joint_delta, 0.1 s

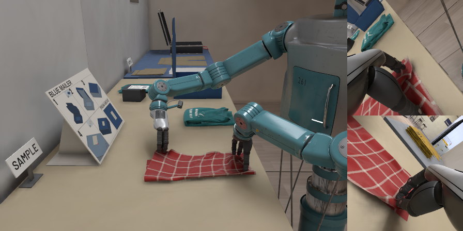R joints 60 28 -48 58 92 -65 -70, 597 -169 41, 10 14 -99, 23 96 16, 0, tips 17 45 122, 24 53 124, 5 49 125. L joints 52 18 -70 100 69 -67 -37, 351 -45 15, 0 0 -100, 26 97 0, 96, tips 15 12 123, 21 -104 125, 4 -107 125. Torso joints 297. Base. Camera 829 747 503, -27 -90 -34, -95 30 -2

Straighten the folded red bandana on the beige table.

R479499528492517539484500t502523488i496486493m500491495 L500499499499499499501500t500500500i500498499m500500500
